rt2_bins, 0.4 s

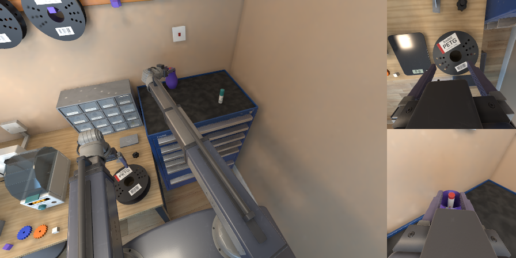R 966 -193 1099, 72 -61 -32, -65 -76 0, 44. L 467 207 936, 0 0 -100, 0 -100 0, 80. Camera 33 -25 1631, 60 -21 -77, -33 -94 0

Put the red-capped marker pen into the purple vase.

0 112 141 148 114 111 129 116 128 128 128 128 128 128 0
